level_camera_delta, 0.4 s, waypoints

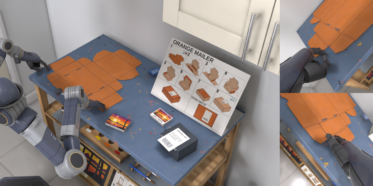R -246 1249 1184, -7 99 -15, 43 17 89, 30, tips 55 104 75, 27 144 97, 4 153 102, -18 145 97, -39 120 89. L -551 1249 1521, 0 100 0, -87 0 -50, 0, tips 33 -78 94, 28 -108 122, 6 -40 64, -10 -37 59, -22 -38 54. Base. Camera 2039, 0 68 74, 100 0 0

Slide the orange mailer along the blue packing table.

R498500498499500500499t500500500i500500500m500498503r500501500l499502497 L497500497500500500500t500500500i500499500m500500500r500500500l500500501 B500500500
